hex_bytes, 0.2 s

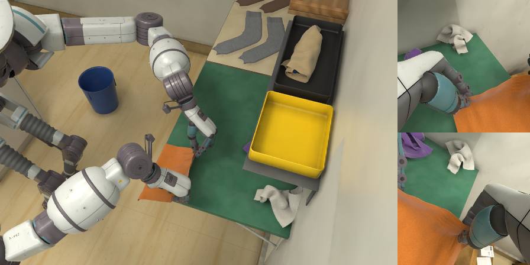R -85 1037 460, -5 99 9, 94 8 -32, 0, tips 19 48 154, 26 62 154, 5 61 155. L -17 1029 624, -19 93 -30, -94 -8 33, 0, tips 21 -53 153, 34 -64 155, 5 -60 154. Base. Camera 1918, -1 83 56, 100 1 0

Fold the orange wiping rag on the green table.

800800800800800800FF2800800800800800800800800800800800800800800800FFF800800800800800800800800800800800800
